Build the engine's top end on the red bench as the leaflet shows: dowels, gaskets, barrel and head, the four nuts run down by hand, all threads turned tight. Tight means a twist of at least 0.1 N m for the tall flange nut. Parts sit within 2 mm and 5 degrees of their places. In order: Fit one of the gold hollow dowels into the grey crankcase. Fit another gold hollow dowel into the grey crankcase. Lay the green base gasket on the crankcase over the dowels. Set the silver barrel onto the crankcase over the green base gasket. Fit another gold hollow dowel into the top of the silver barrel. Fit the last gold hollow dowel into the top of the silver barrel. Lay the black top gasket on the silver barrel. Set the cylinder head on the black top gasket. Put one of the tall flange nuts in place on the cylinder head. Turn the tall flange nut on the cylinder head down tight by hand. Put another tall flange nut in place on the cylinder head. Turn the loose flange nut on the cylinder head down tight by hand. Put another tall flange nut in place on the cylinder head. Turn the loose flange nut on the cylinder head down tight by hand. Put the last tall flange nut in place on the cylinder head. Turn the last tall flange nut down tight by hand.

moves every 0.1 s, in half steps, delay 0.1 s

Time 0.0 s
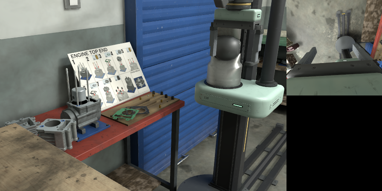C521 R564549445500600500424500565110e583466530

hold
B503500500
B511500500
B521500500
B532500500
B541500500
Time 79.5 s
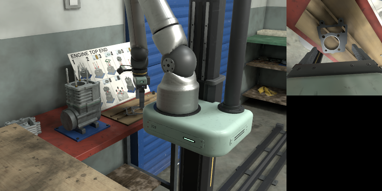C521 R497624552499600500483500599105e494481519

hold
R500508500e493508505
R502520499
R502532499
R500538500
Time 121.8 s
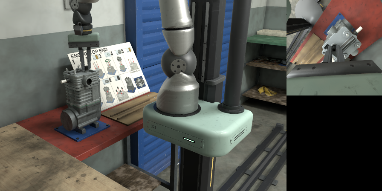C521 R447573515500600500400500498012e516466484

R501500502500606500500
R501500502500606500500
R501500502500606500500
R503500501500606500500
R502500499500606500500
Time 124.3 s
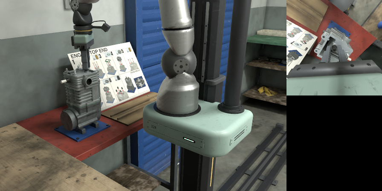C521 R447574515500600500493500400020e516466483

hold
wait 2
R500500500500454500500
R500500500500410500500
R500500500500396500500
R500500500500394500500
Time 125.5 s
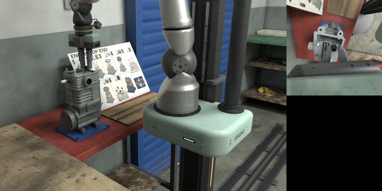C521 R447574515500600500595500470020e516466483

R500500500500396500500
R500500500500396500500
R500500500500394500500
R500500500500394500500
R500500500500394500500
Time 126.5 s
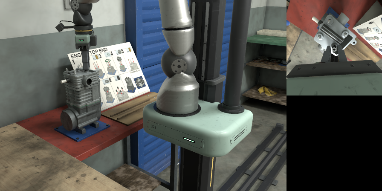C521 R447574515500600500486500599020e516466484

R500500500500396500500
R500500500500394500500
R500500500500394500500
R500500500500394500500
R500500500500394500500
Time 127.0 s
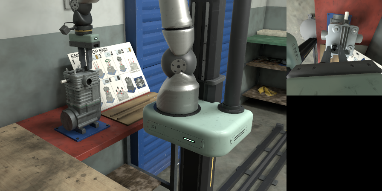C521 R447574515500600500409500541020e516466484

R500500500500396500500
R500500500500404500500
R500500500500440500500
R500500500500478500500
hold
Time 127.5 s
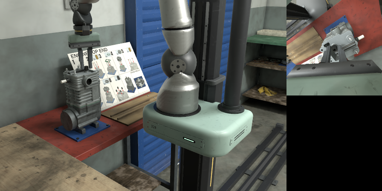C521 R447574515501600500409501458020e516466484

R500500500498500501480
hold
hold
hold
R500500500500508500500
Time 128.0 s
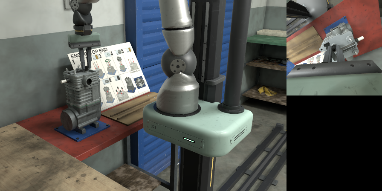C521 R447574515500600499410500456012e516466484

R500500500500546500500
R500500500502586499500
R500500500502602499500
R501500502500604500500
R501500502500604500500
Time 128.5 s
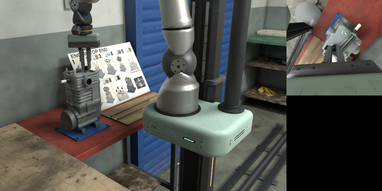C521 R447574515500600500400500508012e516466484

R501500502500606500500
R501500502500606500500
R503500501500606500500
R502500499500604500500
R502500499500604500500
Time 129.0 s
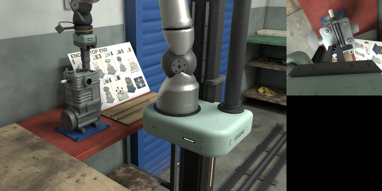C521 R446574515500600500454500589012e516466484

R502500499499606498500
R502500499499606498500
R502500499500604500500
R502500499500606500500
R502500499500606500500
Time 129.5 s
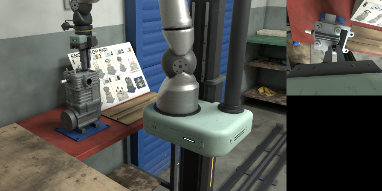C521 R446574515500600500550500587012e516466483

R502500499499606498500
R502500499499604498500e502500506
R502500499500604500500
R502500499500606500500
R501500497500606500500
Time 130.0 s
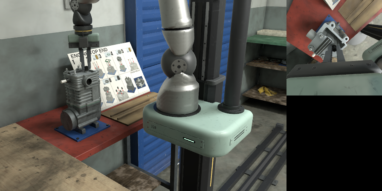C521 R447574515500600500600500504012e516466484

R499500498500604500500
R499500498500606500500
R500500500500606500500
R500500500500604500500
R500500500500604500500
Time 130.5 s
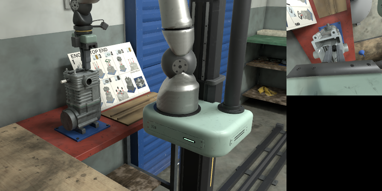C521 R447574515500600500557500418012e516466483

R500500500500598500500
R500500500500562500500
hold
hold
R500500500500500500500
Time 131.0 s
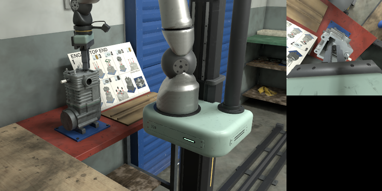C521 R447574515500600500493500400012e516466483

hold
R500500500500500500510
R500500500500500500508
hold
hold
R500500500500492500500
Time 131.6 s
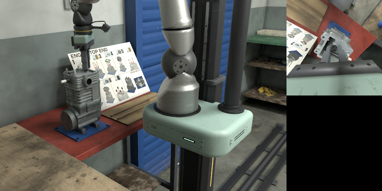C521 R447574515500600500493500400020e516466483

R500500500500456500500
R500500500500416500500
R500500500500398500500
R500500500500394500500
R500500500500394500500
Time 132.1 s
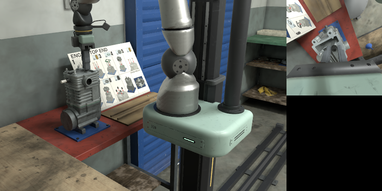C521 R447574515500600500554500416020e516466483

R500500500500396500500
R500500500500396500500
R500500500500394500500
R500500500500394500500
R500500500500396500500
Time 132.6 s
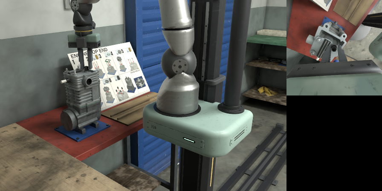C521 R447574515500600500600500500020e516466484

R500500500500396500500
R500500500500394500500
R500500500499394498500
R500500500499396498500
R498500501500396500500
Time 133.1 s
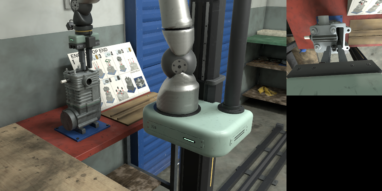C521 R447574515500600500553500585020e516466484

R500500500500394500500
R500500500500394500500
R500500500500396500500
R500500500500396500500
R500500500500394500500
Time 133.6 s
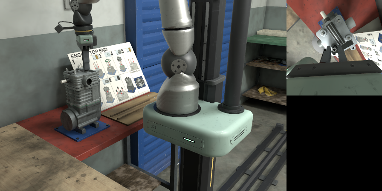C521 R447574515500600500457500590020e516466484

R500500500500394500500
R500500500500394500500
R500500500500396500500
R500500500500396500500
R500500500500394500500
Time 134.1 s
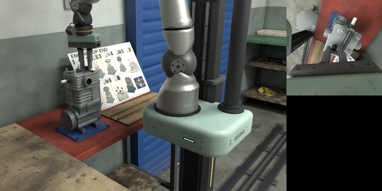C521 R447574515500600500401500512020e516466484

R500500500500402500500
R500500500500440500500
R500500500500480500500
hold
R500500500500500500480
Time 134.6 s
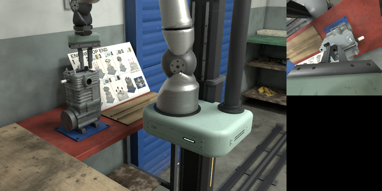C521 R447574515500600500410500456020e516466484

hold
hold
hold
R500500500500508500500
R500500500500546500500
R500500500500586500500
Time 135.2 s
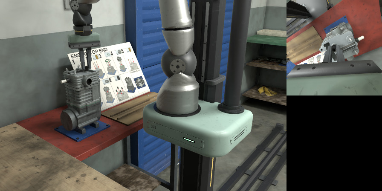C521 R447574515500600500409500458012e516466484

R500500500500602500500
R500500500500604500500
R500500500500606500500
R500500500500608500500
R500500500500606500500
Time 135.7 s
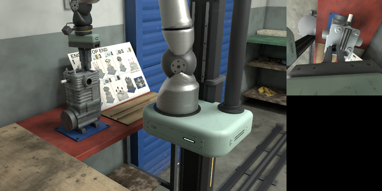C521 R447574515500600500412500547012e516466484

R500500500500606500500
R502500499500606500500
R502500499500606500500
R502500499500608500500
R502500499500606500500
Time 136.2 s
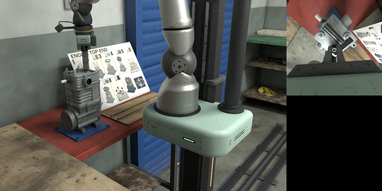C521 R447574515500600500494500600012e516466484

R502500499500606500500
R502500499500606500500
R502500499500606500500
R502500499500608500500
R502500499500606500500
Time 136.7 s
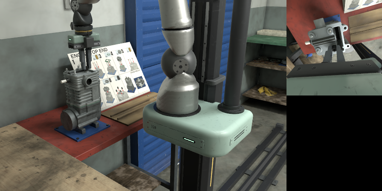C521 R447574515500600500582500557012e516466483

R502500499500606500500
R502500499500606500500
R500500500500606500500e500500506
R500500500500608500500
R500500500498600501500
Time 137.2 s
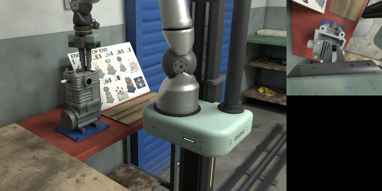C521 R447574515500600500592500461012e516466483

R500500500500562500500
R500500500500524500500
hold
hold
R500500500500500500510
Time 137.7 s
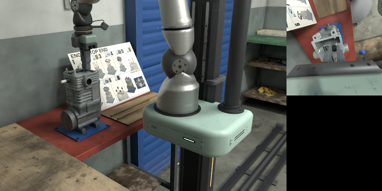C521 R447574515500600500563500423013e516466484

R500500500500500500509
hold
hold
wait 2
R500490500
R500480500
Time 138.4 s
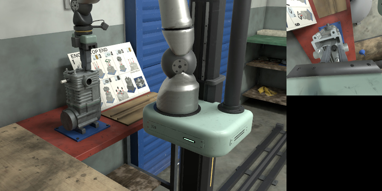C521 R447574515500600500563500423022e516466484

R503474503500498500500
R511474511500494500506
R525486524500484500500
R538502538500476500500
R546516548500468500500
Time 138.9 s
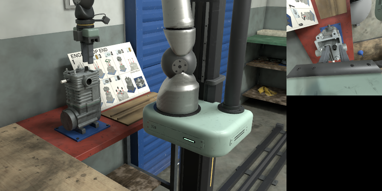C521 R449568518500600500568500427028e521465484

R553524554500464500500
R555528555500464500500
R554530556502464499500
R551532555502462499500
R552536552499462498500
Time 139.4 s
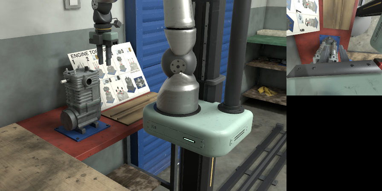C521 R464575532499600500588500452028e523465486

R552538552499464498500
R550538553500464500500
R550538553502462499500
R549538551502462499500
R549538551500462500500
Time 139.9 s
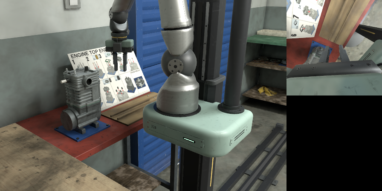C521 R478585546500600500599500486028e516466490

R552540552500462500500
R550540553500462500500
R549538551500462500500
R549538551502464499500
R550538553503464501500
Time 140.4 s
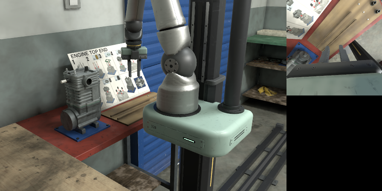C521 R492596560500600499598500522028e507470502

R552538552500462500500
R552538552500462500500
R549540551500462500500
R550538553502462499500
R549538551502464499500
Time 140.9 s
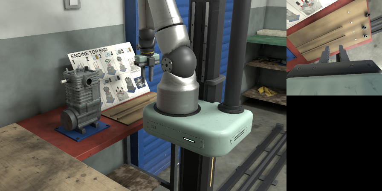C521 R507607575500600499584500555028e506477520

R549538551500464500500
R550538553500462500500
R550538553500462500500
R549538551501464502500
R549538549503466501500
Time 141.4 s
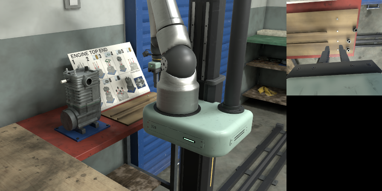C521 R521618589500600499559500580028e513486537

R540530539502472499500
R527520528500480500500
R515510515500488500500
hold
hold
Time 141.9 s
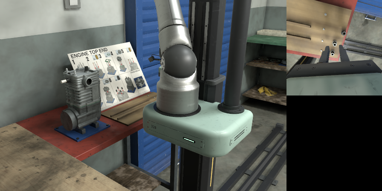C521 R531625598500600499539501592028e521493547

hold
R500508500
R498518501
R498528501
R500536500500502500500
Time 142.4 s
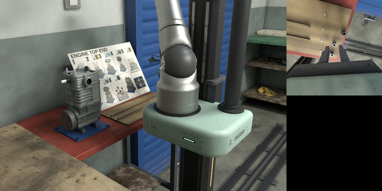C521 R530627598500600500539500592028e521494548

R500532500
R500522500
hold
hold
R500500500500500500472
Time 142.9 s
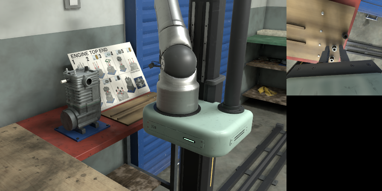C521 R530634598500600500540500592028e521498552

hold
hold
hold
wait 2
R500492500
R500484500
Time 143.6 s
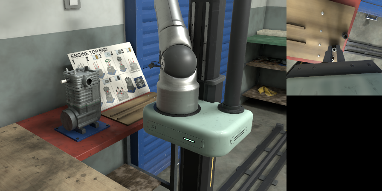C521 R530634598500600500540500592012e521498552

R497474497500498500500
R491466493500494500500
R476460480500484500500
R459458465500474500500
R449456456500468500500
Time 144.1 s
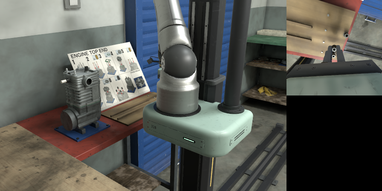C521 R528626596500600500534500594012e520492546

R445454451500466500500
R442456450500464500500
R442456450500462500500
R442456450498464501500
R442456450498464501500
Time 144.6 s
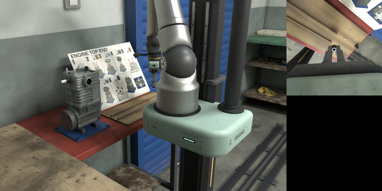C521 R512614583500600501501499600012e516481531

R442456450500462500500
R442456450500464500500
R442456450500464500500
R443456452500464500500
R443454452498464501500
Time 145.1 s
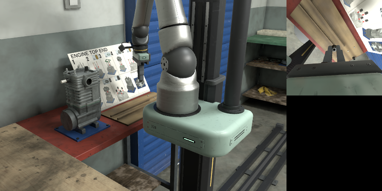C521 R496601570500600501467499594012e515473515

R443456452497464499500
R442456450500464500500
R442456450500462500500
R442456450498462501500
R441456451498464501500
